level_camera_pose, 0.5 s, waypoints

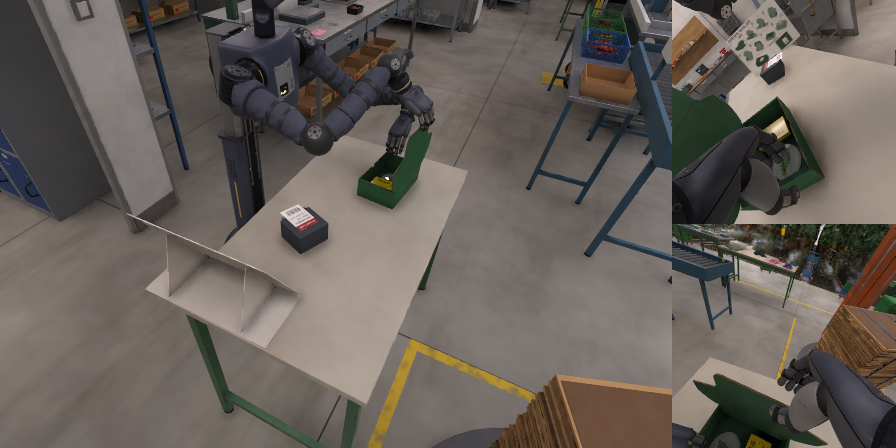R 303 591 1171, 16 94 31, 85 3 -53, 28, tips 15 25 125, 21 68 126, 4 68 125, -12 69 122, -27 71 109. L 269 814 1361, 0 100 0, 50 0 87, 40, tips 15 -19 124, 21 -74 125, 4 -74 125, -13 -75 122, -28 -77 109. Base. Camera 1721, 3 68 74, 100 -4 0
R576648543516594531585503447028t500500500i500500500m500500500r500500500l500500500 L567704590500600500550500587040t500500500i500500500m500500500r500500500l500500500 B500500500

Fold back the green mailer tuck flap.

R576660543516594531585503447028 L567716590500600500550500587021t500492499i500507499m500504500r500505500l500505500
